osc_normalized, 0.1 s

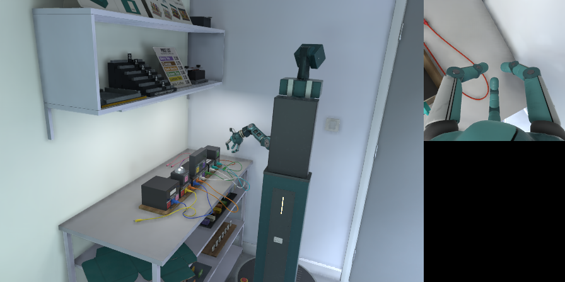R 440 507 928, 25 43 -87, 53 -81 -25, 28, tips 0 -22 152, 19 11 153, -19 11 153. Base. Camera -1652 -197 1671, 88 37 -30, 39 -92 4

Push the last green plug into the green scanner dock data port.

[-0.019, -0.009, -0.002, -0.002, 0.000, -0.014, 0.62, 0.000, 0.000, 0.000, 0.000, 0.000, 0.000, 0.000, 0.000, 0.000, 0.000, 0.000, 0.000]
